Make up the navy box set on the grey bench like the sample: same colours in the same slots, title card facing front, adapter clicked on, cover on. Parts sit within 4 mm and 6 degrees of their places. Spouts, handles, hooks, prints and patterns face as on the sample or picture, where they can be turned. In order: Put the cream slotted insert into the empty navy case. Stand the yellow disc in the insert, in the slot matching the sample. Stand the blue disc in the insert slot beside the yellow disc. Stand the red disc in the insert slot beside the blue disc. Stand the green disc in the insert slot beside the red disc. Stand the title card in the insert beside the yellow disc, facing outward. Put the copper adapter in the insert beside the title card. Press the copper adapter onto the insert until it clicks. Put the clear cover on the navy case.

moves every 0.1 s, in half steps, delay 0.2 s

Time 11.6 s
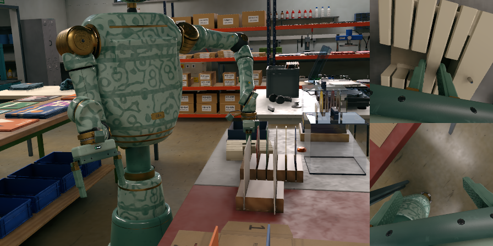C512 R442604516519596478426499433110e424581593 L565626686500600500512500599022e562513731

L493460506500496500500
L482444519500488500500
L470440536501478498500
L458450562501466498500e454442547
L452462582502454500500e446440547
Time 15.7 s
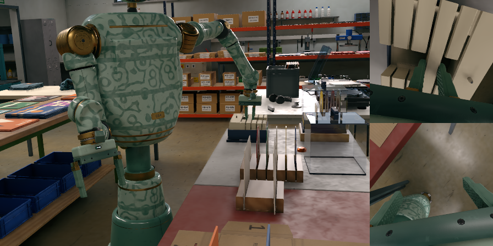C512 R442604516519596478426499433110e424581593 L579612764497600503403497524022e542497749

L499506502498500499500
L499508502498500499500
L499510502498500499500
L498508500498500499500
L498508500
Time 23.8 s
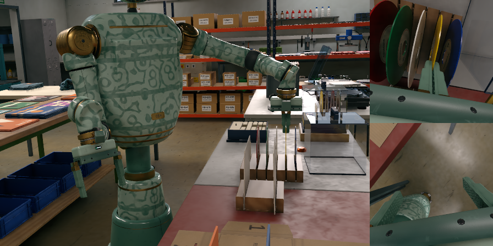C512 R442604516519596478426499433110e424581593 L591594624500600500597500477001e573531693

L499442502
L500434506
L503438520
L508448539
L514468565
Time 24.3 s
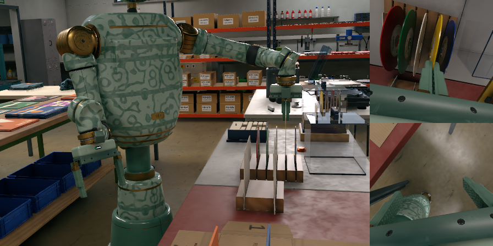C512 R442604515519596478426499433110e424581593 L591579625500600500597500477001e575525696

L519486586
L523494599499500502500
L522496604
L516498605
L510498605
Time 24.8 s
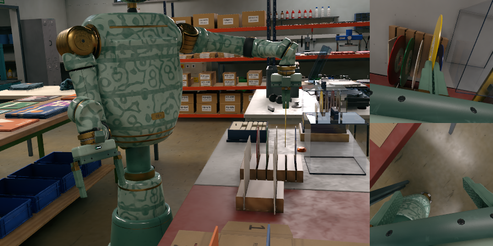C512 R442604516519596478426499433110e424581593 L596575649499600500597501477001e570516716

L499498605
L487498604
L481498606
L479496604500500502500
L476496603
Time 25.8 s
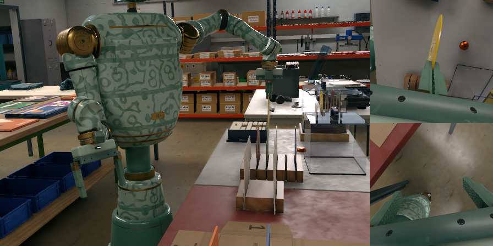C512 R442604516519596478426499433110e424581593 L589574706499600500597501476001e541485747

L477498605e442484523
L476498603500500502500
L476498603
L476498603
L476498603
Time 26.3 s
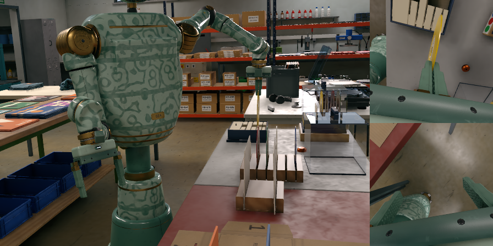C512 R442604516519596478426499433110e424581593 L583574735498600500597502476001e525481753

L476500601
L478506594502500501500
L481512583e478524512
L487520557
L493524531
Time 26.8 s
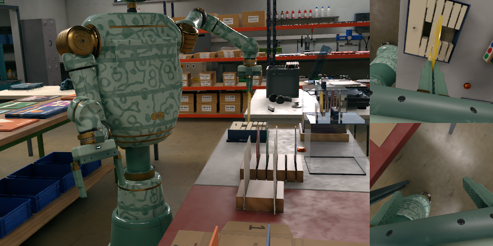C512 R442604516519596478426499433110e424581593 L577575761497600500597503476001e516484757

L497514513
hold
hold
L500500498
hold
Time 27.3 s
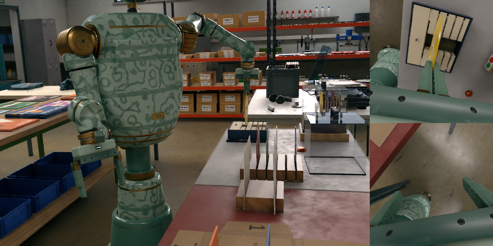C512 R442604516519596478426499433110e424581593 L576578765497600501597503476001e515487758

L502500501
L505500505
L503502505
L500506502
L500510500
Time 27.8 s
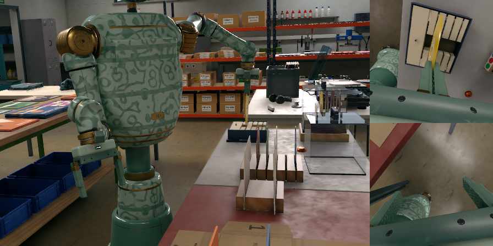C512 R442604516519596478426499433110e424581593 L577579766497600501597503476001e516488758

L500510500
L498510500
L498508500
L500508500
L500510500
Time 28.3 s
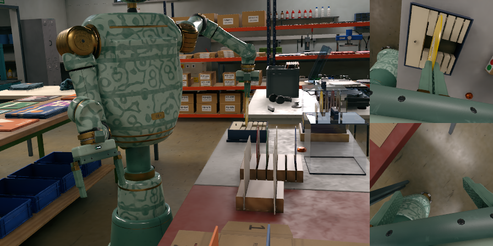C512 R442604516519596478426499433110e424581593 L577582766497600501597503476001e517489758

L500510500
L500510500
L498510500
L498508500
L500508500
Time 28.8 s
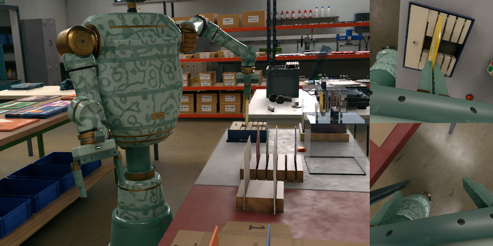C512 R442604516519596478426499433110e424581593 L577585766497600501597503476001e518491758

L500510498
L500510498
L500510500
L498510500
L498508500
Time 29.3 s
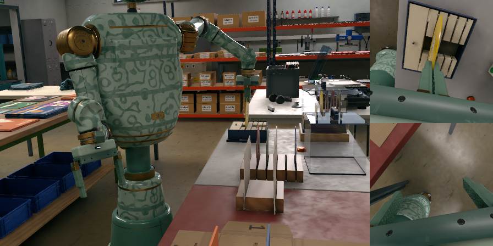C512 R442604516519596478426499433110e424581593 L577588766497600501597503476001e519492758

L500508500
L500510500
hold
L500500500
hold
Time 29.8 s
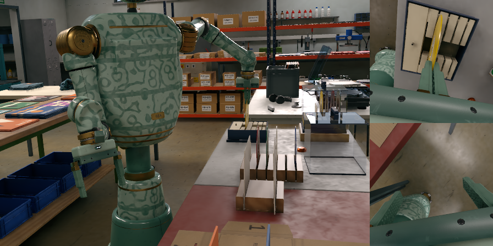C512 R442604515519596478426499433110e424581593 L577590766497600501597503476001e519493758

hold
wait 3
L498500500500500500517
hold
hold
L500486500
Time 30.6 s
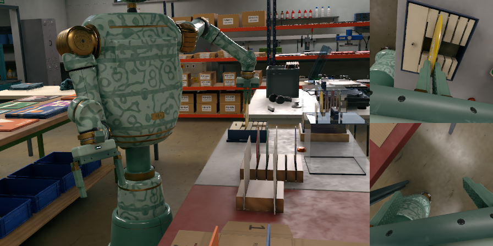C512 R442604516519596478426499433110e424581593 L577590766497600501597503476018e519493758

L500468500
L501450496
L501438489
L503444470
L507464447
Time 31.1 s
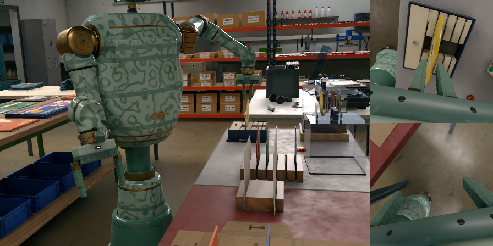C512 R442604516519596478425499433110e424581593 L577582765497600501597503476018e517487758

L512482425
L516494407
L518500397
L517502395500500498500e534498489
L517502395
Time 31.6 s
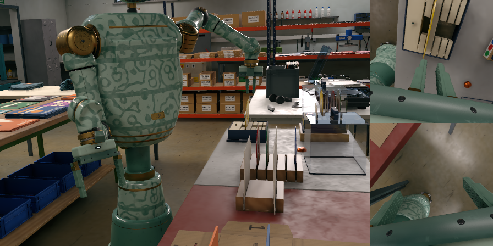C512 R442604516519596478425499433110e424581593 L580575747497600501597503476018e522481754

L517502395
L516502397
L517502395
L517502395
L516502397e558530475
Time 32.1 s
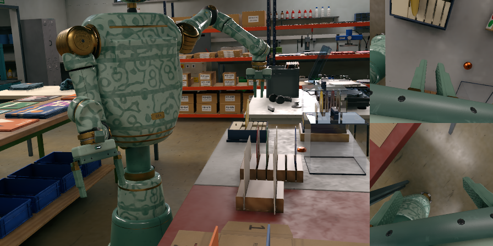C512 R442604516519596478425499433110e424581593 L584576718498600501597502476018e535482749

L516500397e556540476
L515500395
L517502395
L518504397500500498500
L516502397
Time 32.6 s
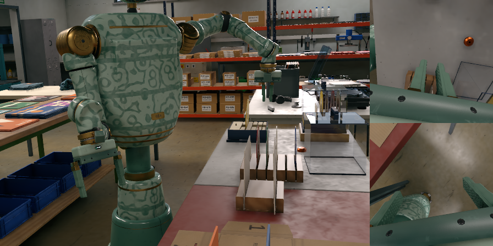C512 R442604516519596478426499433110e424582593 L588576689498600501597502476018e552493741

L516502397
L517502395
L517502395
L515502395500502498500
L515502395e536554413
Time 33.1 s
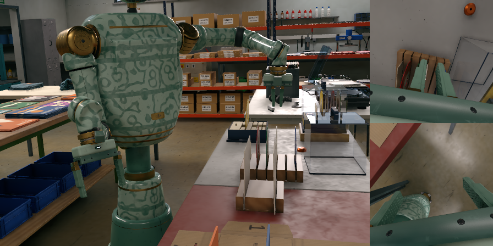C512 R442604516519596478425499433110e424582593 L593577660498600501597502477018e567513724

L515502395e532540405
L516502397500500498500
L514510408
L512520423
L509528446
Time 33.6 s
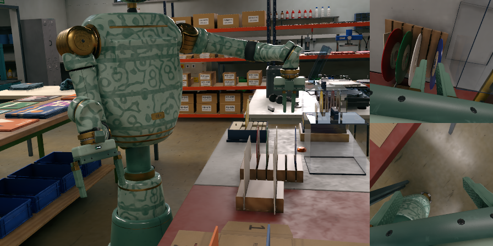C512 R442604516519596478425499433110e424581593 L597578631499600501597501476018e575524698

L505532472
L501526489
hold
L500502502500500498500
hold
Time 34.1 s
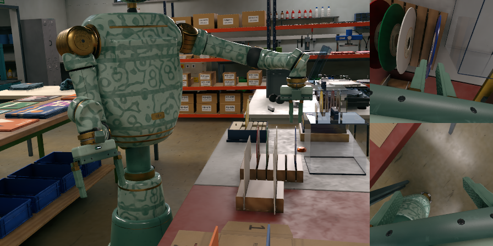C512 R442604516519596478426499433110e424581593 L599585621499600501597501476018e575529689

hold
L499510502
L499528502
L501540504
L501540504
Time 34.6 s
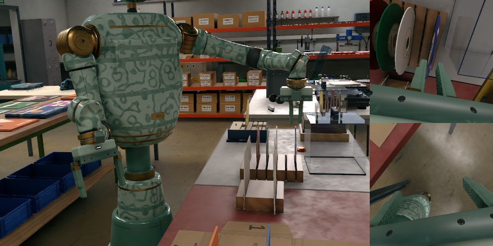C512 R442604516519596478426499433110e424581593 L599587621500600500597500476018e574530689

L500526502
L500510502
hold
L500498500500500500482
L500498500
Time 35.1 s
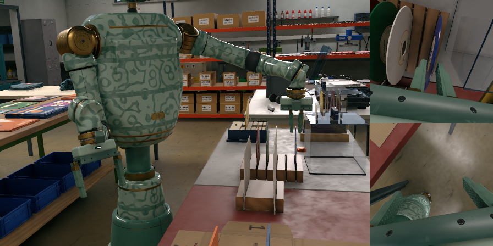C512 R442604515519596478426499433110e424581593 L599594622500600500597500476018e573533689

hold
L498488500
L498468500
L499448502
L499434504
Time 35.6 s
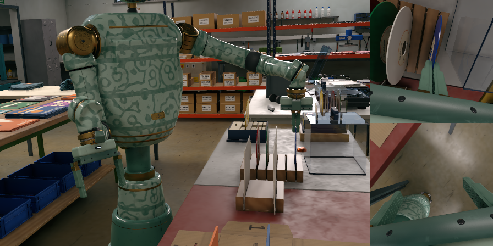C512 R442604515519596478426499433110e424581593 L599592622500600500597500476001e574531690

L501434514
L505442530
L511460553
L515480579
L512492596
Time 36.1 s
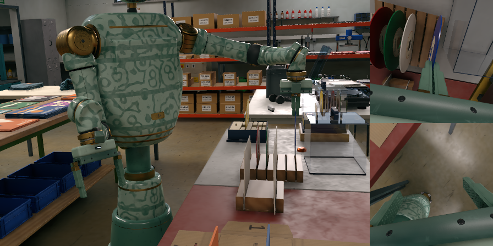C512 R442604515519596478426499433110e424581593 L600576627500600500597500476001e575523697

L503496604500500502500
L496498606
L487498606
L483498605500498502500
L483498605
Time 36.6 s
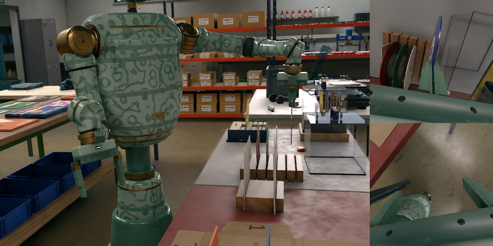C512 R442604516519596478426499433110e424581593 L601575654500600500597500476001e568514721

L483498605
L480496604
L480496604
L481498606
L482498603
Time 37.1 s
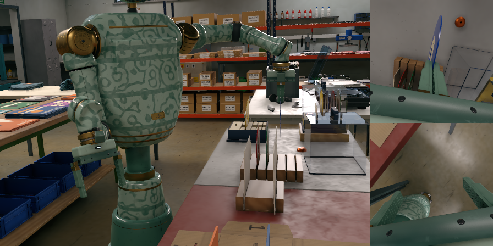C512 R442604516519596478426499433110e424581593 L597574682499600501597501476001e554495739

L483498605500500502500e443460535
L481496606e444470531
L481498606e447474526
L480498604e448480523
L480498604
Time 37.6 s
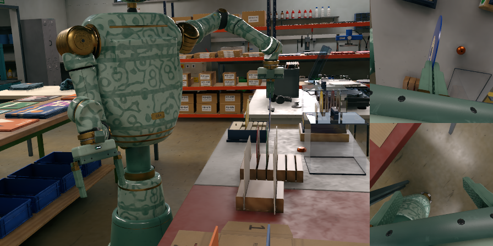C512 R442604516519596478426499433110e424582593 L592574711498600501597502476001e539483748

L480498604
L480498604
L482498603
L482498603500500502500
L481502599
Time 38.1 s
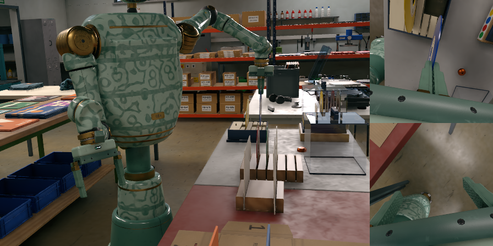C512 R442604516519596478426499433110e424582593 L587573740498600500597502476001e526481753

L483508591
L488518567
L492524541
L497520519
hold
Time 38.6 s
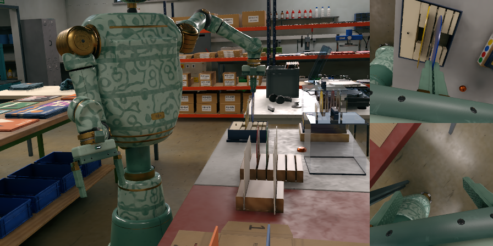C512 R442604516519596478426499433110e424582593 L583576763497600500597503476001e522486756

hold
hold
hold
hold
L500500500
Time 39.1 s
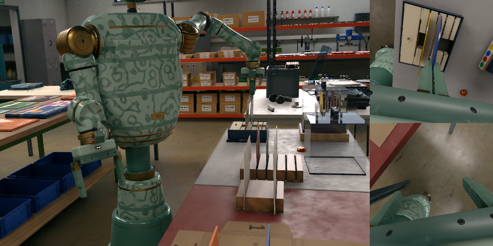C512 R442604516519596478426499433110e424582593 L583578764497600501597503476001e522487756

L500504500
L500508500
L500510500
L500510500
L500510500
L500510500
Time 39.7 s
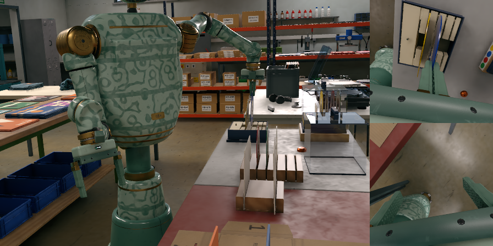C512 R442604516519596478426499433110e424582593 L583580765497600501597503476001e523488756

L500510500
L500510498
L498510499
L498510500
L500510500
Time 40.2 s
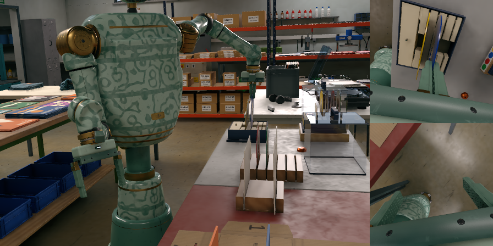C512 R442604516519596478426499433110e424582593 L583583764497600501597503476001e524489756

L500510500
L498510500
L500510500
L500510500
L500510500
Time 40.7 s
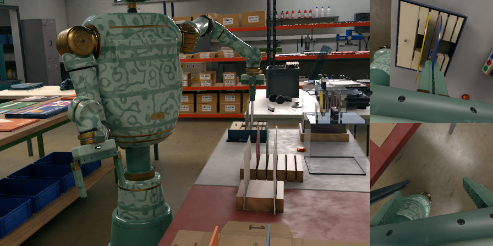C512 R442604516519596478426499433110e424582593 L583586765497600501597503476001e525491756

L498510500
L498510500
L498510500
L500508500
hold
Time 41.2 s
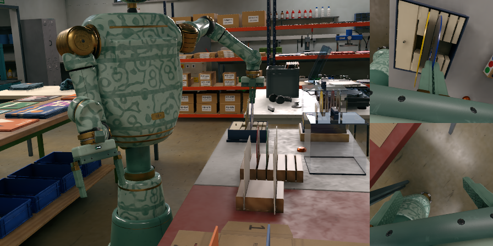C512 R442604516519596478426499433110e424582593 L583589765497600501597503476001e526492756

L500500500
hold
hold
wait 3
L500500498500500500517
hold
